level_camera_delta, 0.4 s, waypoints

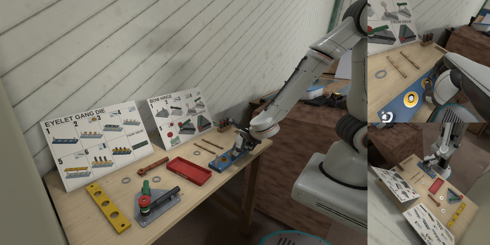R 237 517 804, -34 93 15, 38 -2 93, 4, tips 24 48 155, 26 83 156, 10 63 94, -14 59 84, -30 57 76. Base. Camera 546, -1 39 92, 100 2 0

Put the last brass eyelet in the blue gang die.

R500500500500500500503t500497500i500502500m500500499r500500500l501500500
